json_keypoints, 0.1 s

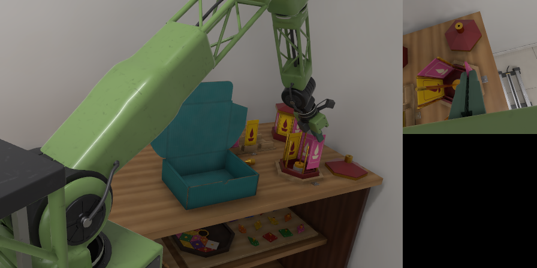R 1035 -209 158, 51 -33 -80, -54 -84 0, 2. Base. Camera -297 -432 681, 82 43 -39, 50 -86 9
{"arm": {"points": [974.7, -169.0, 253.6, 1041.4, -199.4, 157.9, 1029.6, -217.7, 158.0]}, "base": [0.0, 0.0, 0.000]}

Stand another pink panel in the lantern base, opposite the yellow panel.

{"arm": {"points": [976.4, -166.5, 249.5, 1042.6, -197.7, 153.9, 1031.7, -214.4, 154.0]}, "base": [0.1, 0.0, 0.000]}
